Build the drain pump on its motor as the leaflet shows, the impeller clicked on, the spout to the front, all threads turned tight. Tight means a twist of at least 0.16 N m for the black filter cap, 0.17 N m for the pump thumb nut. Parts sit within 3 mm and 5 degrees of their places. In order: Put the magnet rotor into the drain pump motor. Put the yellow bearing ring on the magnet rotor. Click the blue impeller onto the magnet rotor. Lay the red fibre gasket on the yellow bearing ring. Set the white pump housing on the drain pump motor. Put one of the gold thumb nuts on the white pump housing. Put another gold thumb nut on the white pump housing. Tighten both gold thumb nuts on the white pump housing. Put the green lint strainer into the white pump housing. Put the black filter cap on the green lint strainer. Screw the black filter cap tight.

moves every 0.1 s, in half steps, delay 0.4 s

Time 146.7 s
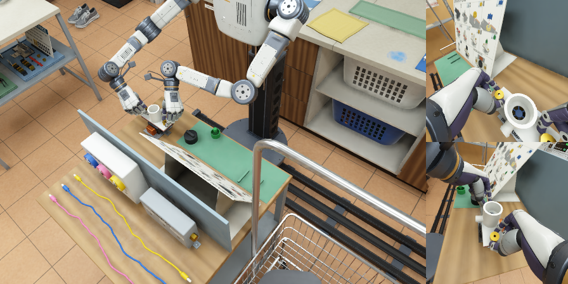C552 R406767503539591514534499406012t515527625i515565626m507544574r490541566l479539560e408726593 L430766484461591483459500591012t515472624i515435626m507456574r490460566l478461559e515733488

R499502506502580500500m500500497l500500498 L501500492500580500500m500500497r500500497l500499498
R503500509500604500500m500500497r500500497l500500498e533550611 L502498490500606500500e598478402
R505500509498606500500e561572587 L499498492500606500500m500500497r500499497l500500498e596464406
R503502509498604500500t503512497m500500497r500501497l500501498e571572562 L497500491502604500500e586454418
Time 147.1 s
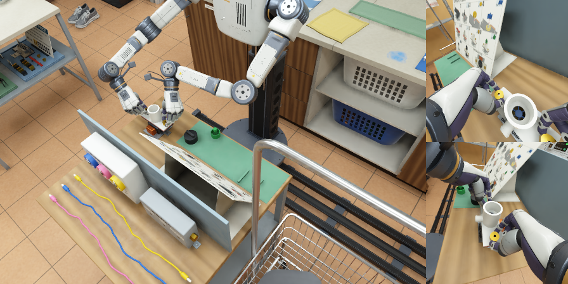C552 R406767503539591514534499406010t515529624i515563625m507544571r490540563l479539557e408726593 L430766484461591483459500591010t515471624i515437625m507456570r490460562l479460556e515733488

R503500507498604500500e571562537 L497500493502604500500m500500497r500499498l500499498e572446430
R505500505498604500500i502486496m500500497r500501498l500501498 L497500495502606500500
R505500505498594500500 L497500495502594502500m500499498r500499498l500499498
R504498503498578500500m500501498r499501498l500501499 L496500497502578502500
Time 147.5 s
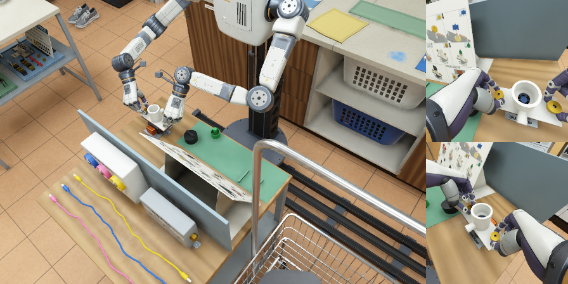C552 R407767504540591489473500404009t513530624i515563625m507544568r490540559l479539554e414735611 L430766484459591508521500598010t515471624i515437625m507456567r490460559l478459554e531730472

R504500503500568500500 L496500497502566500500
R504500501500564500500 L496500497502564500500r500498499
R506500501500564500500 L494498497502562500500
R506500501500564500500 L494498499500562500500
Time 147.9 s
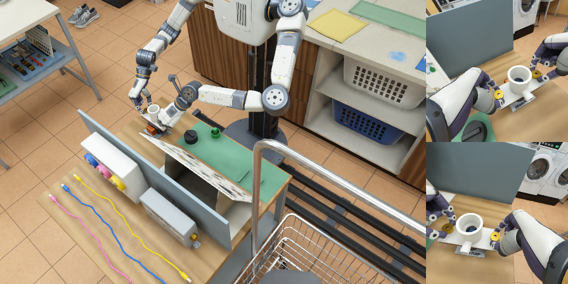C552 R407767504523591465417500444009t514529624i515563625m507544564r490541557l479540552e429747614 L430766484475591533580499561009t515470624i515436625m507456564r490459557l478458552e542718459

R506500499500564500500e549516433 L494498499500562500500
R506500499502562500500t504513496i502488496m500500499r500501500e522502435 L494498501500562502500
R504498499502546500500e501496454 L496498501502546502500
hold
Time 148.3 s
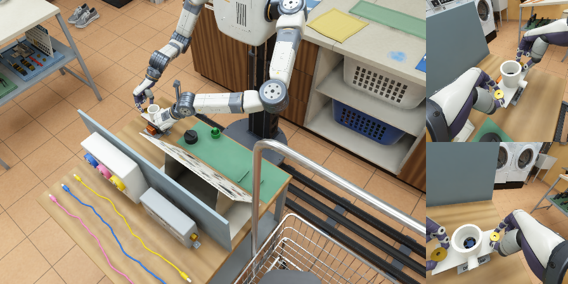C552 R407767504505590457401500487010t514529624i515563625m507545563r490542556l478541551e442755605 L430766483493591542598499520010t516471624i515437625m507455563r490457556l478458551e538710456

R500498500500506500500 L500498500500506500500
hold
hold
hold
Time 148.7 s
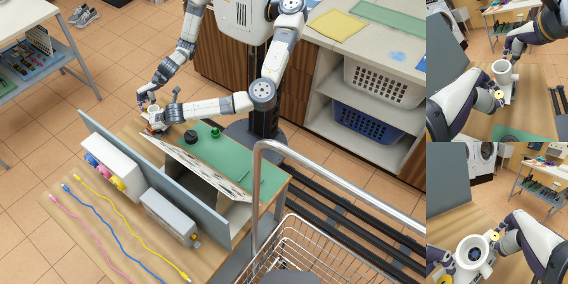C552 R407767504488590459404500527010t514529624i515563625m507545563r490543556l478541551e448757593 L429766483509590542598500480010t516471624i515437625m507455563r490457556l478458551e529711461

hold
hold
L502496500
hold
hold
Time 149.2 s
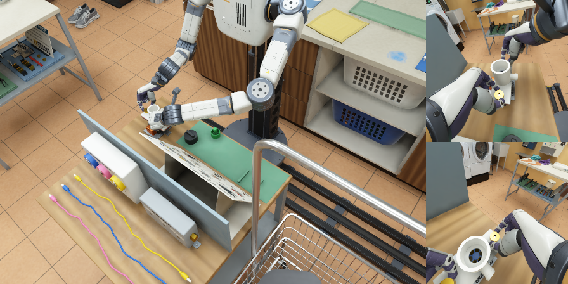C552 R407767504487590459405500530010t514529624i515563625m507545562r490543556l478541551e448757593 L429766483510590541597500477010t516471624i515437625m507455563r490457556l478458551e528711461

R498500500500480500500t503513497i501489497 L502498500500480500500t500488497i502512496
R498500500500460500500t502506499i501495499 L504498499500460500500t500495499i501506499
R496498501500444500500t500499500i500501500 L506498499500444500500t501500500i500499500e550494478
R494500499500434500500t500497500i500502500 L506500499500436500500t501503500i500498500e553506484
R494500499500430500500t499496500i500503500 L506500501500432500500t501504500i500496500e549532500
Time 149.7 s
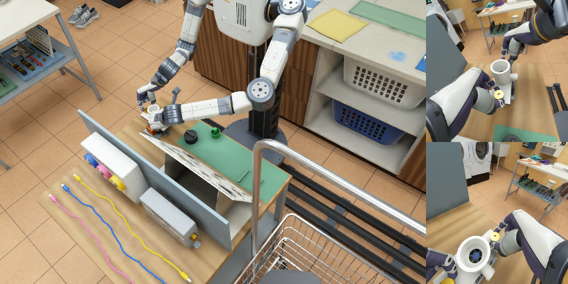C552 R407767504488590459404500529010t514529624i515563625m507545562r490543556l478541551e448757593 L429766483510590541598499478010t515471624i515437625m507455563r490457556l478458551e528711461

R496500499500428500500i500503500 L506500503500428500500e539550512
R496500499500428500500t500499500i500503500m500500501r500500501l500500501 L506500503500426500500
R494502499500426500500i500503500m500499505r500499502 L504500503500426500500i500499500m500501503r500501502l500501501
R494502497502418500500m500498507r500498506l501498505 L502502502500418500500m500501505
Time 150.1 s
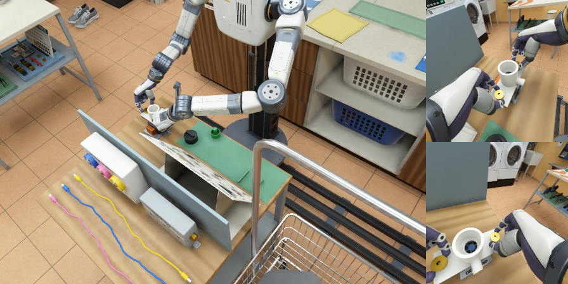C552 R407767504502590457400500494013t515526624i515565625m507545562r490543556l478541551e440754603 L430766483495591542599499512013t514472624i515434626m507455563r490457556l478458551e538711457

R495502495502408500500m500498508r500499504l500499503 L502502502500408500500m500501505
R493502495500404500500t501499500m499500506 L501500504498400500500i500499500m500500505r500503503l501501505e448556563
R493500495500404498500m499501505r500500502l501499503 L501500506498400498500m500500502r500502506l500500504e427538565
R495500493500402498500m500500502 L501502508498400498500t500501501m499500502l501501503e412524567
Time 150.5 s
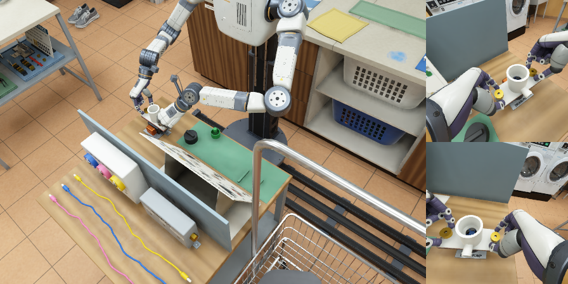C552 R407767504525591466420500440017t514524624i515569625m507544565r490542558l478541552e427746614 L431766484473591533576499565017t515475624i515431626m507456565r490457556l478459551e543721461

R497500491500396500500m500500502r500500502l501499503 L501504506500396498500m499500502l500500502e400520581
R502500490498394500500r500500502l500500502 L501504508500394498500r500500502e395508589
R503496492498426500500r500500502 L501502508498426498500m500500502r500500502l500500502e423496563
R503496496498466500500 L501500506499466496500m500500502r500500502
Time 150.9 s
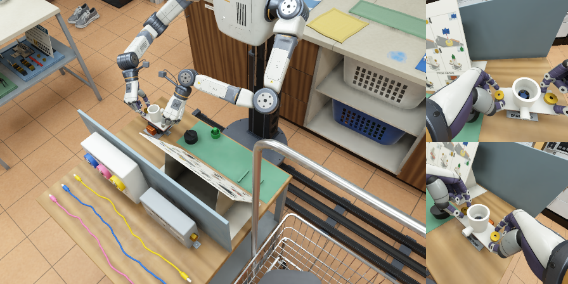C552 R406767504540591490475501403018t515524624i515570625m506543573r490541562l478539557e413733613 L430766484458590508518499598017t515475624i515430626m507456570r490460561l478460555e535732473

Rr500500501 Lm500500502l500500502
Rr500499501 Lm500500502r500500501
hold
Ll501501501
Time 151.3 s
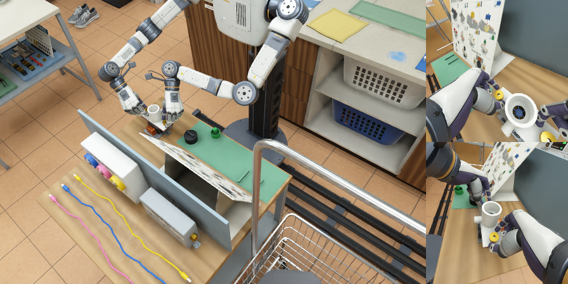C552 R406767503540591514534499406018t515524624i515570625m506543574r490541565l478539559e409727593 L430766484461590483460500592018t515476625i515430626m506457572r490460564l478460557e517734487

hold
R500502500 L496502499
R500502502
hold
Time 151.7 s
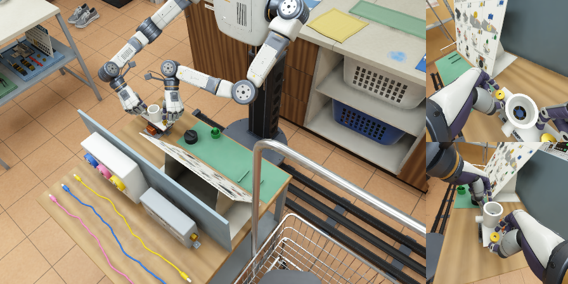C552 R407767503539591514535499406018t515524624i515570625m506543574r490540566l478539559e409727592 L431766484462591483459500591018t515476625i515430626m506457574r490460566l478460559e515734488

hold
hold
Rt500504500i500495500 Lt500493500i500506500
hold
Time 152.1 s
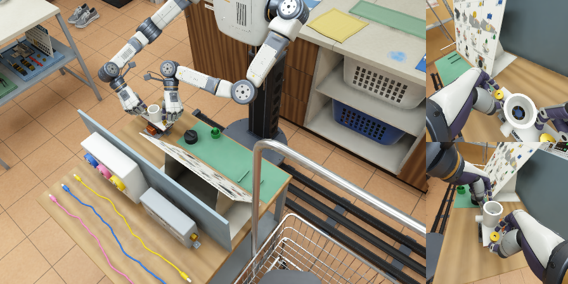C552 R406767503539591514535499406018t515524624i515570625m506543574r490540566l478539559e409727592 L430766484462591483459500591018t515476625i515430626m506457574r490460566l479461560e515734489

Ri500495500 Li500506500
Rt500503500i500496500 Lt500496499i500504499
Rt500503500 Lt501492497i501508497m500500498r500499498l500500498
Ri500499500 Lm500500497r500500497
Rt500503499i501494498 Lt501491498m500500497l501500497
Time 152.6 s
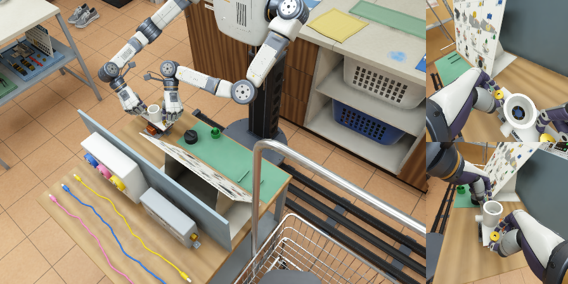C552 R406767503539591514534499406013t515527624i515566626m506543574r490540566l478539559e409727593 L430766484462591483459500591011t515472625i515434626m506457574r490460566l479461560e515734488

Rt500509498i501489497m500500497r500500497l500501498 Lt501487497i501510497m500500497r500500497
Rt501513496i502485495l501500497 Lt501486496i501512497m500500497r500500497l501499497
Rm500500497r500500497l501501497 Lt501486496i502513497m500500497
R500500502502520500500t501514496m500500497r500500497l501501498 L500500498500520502500t501486496m500500497r499500497l500500498
R497500504502562500500i502486496m500500497r500500497l501501498 L501500494500562502500i502513496m500500497l500500498
R499500508500596500500m500500497l500500498 L504500490500596500500t502487496i502512496m500500497r500499497l500500498e591484409
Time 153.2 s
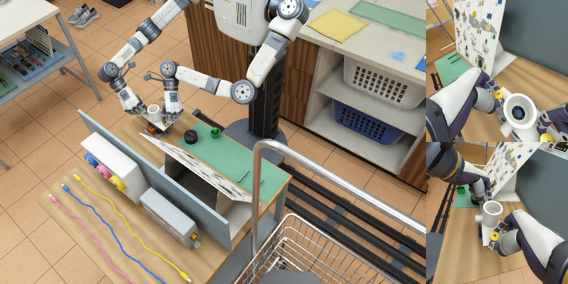C552 R406767503539591514534499406010t515528624i515563625m506543573r490540564l478539558e409727592 L430766484462591483459500591009t515470624i515436625m506457570r491460562l479461556e515734488

R500500510498602500500m500500497r500500497l500500498e524528607 L502500490500602500500t502488497i501511497m500500497l500499498e595470408
R503500509498596500500e530530582 L499500492500598500500r500499498e586462418
R503502507498594500500t502512497m500500497r500501497l500501498e538536555 L497500493502596500500t500486496m500499498r499499499l500499499e576456429
R505502505498594500500 L497500493502598500500t500487496r499499499l500499499
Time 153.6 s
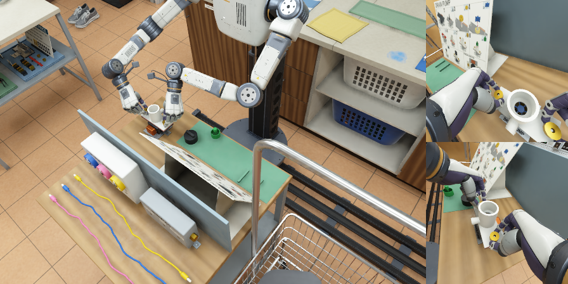C552 R406767503541591508517501401009t515529624i515562625m506544570r490540561l479540555e409728599 L430766484459591490476500597009t514470624i515436625m506456567r490460559l479460554e520734484

R505500505498594498500i502486496m500500497l500501498 L497500495502596500500
R506500503498586498500 L497500495502586502500t500489497i502510497m500499499r500499499l500499499e519436454
R504500503500576500500t502511497i502487496m500501498r500501499 L497500495502574502500r500498499
R504500503500568500500t503510497i502488496 L497500495502568502500
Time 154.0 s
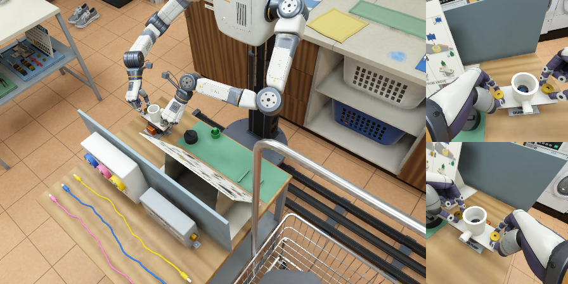C552 R406767504534591476443499418009t514529624i515563625m507544566r490540558l478541553e415735616 L430766484465591522552499586009t516470624i515436625m506456564r490459557l479459552e537727467

R506500501500566500500t503510498i502489497m500501499 L495500495500566500500t500489497i501512496
R506500499500566498500t503509498i502490497r499502499 L494500497500564500500t501487497i502514496
R506500499502566498500t502512497i501489497 L494500497500564500500t500487496
R506500499502564500500t502511497 L494500497502564500500t500486496i502513496
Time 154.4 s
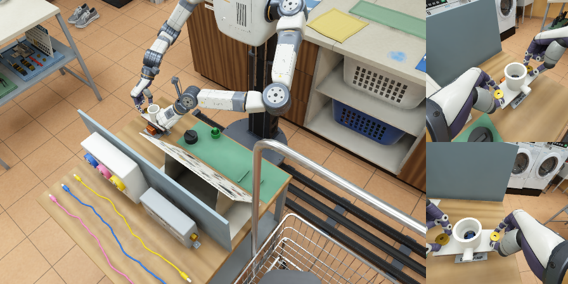C552 R406767504515590460407499463010t514529624i515563626m507544563r490541557l478541551e427746614 L430766484483591538590499543010t515470624i516436625m506455562r490457556l478458551e542715458

R507500497502558500500i501490497e541510434 L496500499502558502500
R504500499500536500500t503510498 L498498500500538502500e466514523
Rt503509498
L500500500
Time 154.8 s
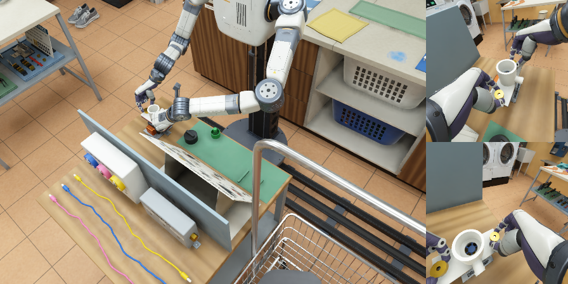C552 R407767505496590457400500508010t515528624i515563625m507545563r490543556l478542551e440754602 L430767483501591542600499499010t516470624i516436625m506455562r490457556l478458551e535710457

Ri502491497
hold
hold
R500498498t502511497i501489497
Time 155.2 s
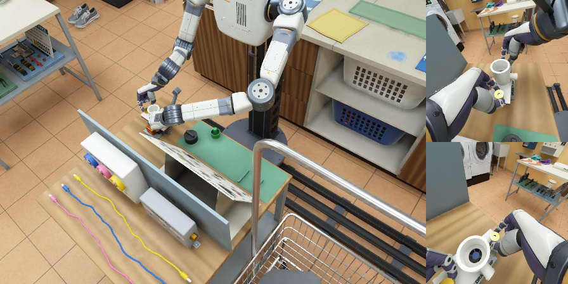C552 R407767505487590459404500530010t515528624i515563625m507545562r490543556l478542551e445756594 L430766483510591541597500477010t516470624i515436625m506455562r490457556l478458551e529713462

Rt503513496i502487496 L502498498t499487496i502512496
Rt503514496i502486496
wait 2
R498500500500482500500t502510498i501490497 L502498498500480500500t500491498i502510498
R496500499500462500500t500503499i500497499 L504498499500460500500t500497499i500503499
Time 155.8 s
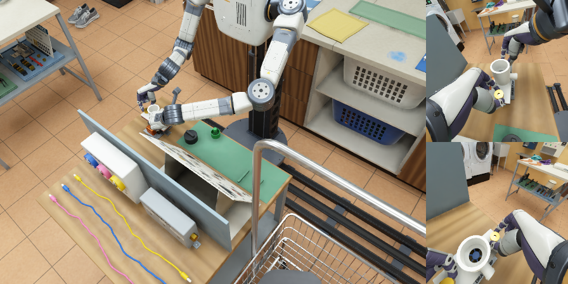C552 R407767504487590459404500529010t515529624i516563625m507545562r490543556l478542551e445756594 L430766483510591541597500477010t515470624i515436625m506455562r490457556l478458551e529713462

R496498499500446500500t500499500i500501500 L506500499500446500500t500501500i500499500
R496498499500438500500t500497500i501504500 L506500499500440500500t501504500i500497500
R494500499500436500500t500496500i501504500e443470566 L506500499500436500500t501505500i500497500e541498484
R494500499500436500500 L506500503502436500500
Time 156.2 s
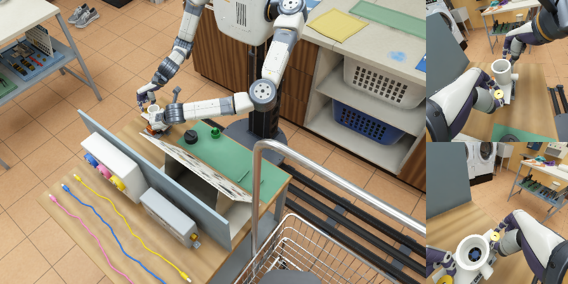C552 R407767504490590458402500522010t515528624i515563625m507545562r490543556l478542551e444755595 L430766483506591542599499486010t514470624i516435625m506455562r490457556l478458551e530713461

R494500499502432500500t500499500i500503500m500499502r500499502l500499502 L503500505502432500500t500502500
R496502499502430500500i499502500m500499506r500498504 L504500503500430500500
R494502499500428500500t500499500r501497505l501498505 L502500502500428500500t500501500m500500501
R494502497500418500500m500500506r500499506l501499503 L502500502500418500500m500501502r500501501l500501501
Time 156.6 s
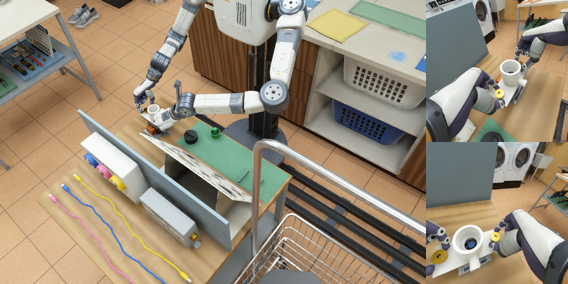C552 R407767504508590458402499479016t515525624i516567626m507545562r490543556l478542551e435752607 L431766483489591540596499528016t515474624i515432625m506455562r490457556l478458551e540711457

R495500495500408500500m500500506r500500504 L501500504498408500500m500501503r500501502e460558550
R493500495500406498500r500500504l500500502 L501500504498404500500m500501505r500503503l501503503
R493500493500406498500r500500502 L501500506498402500500m500501507r500502505l500501504e422542569
R495500491500402500500m500500502r500500502 L501502506500398498500i500499500m500501507l501501503
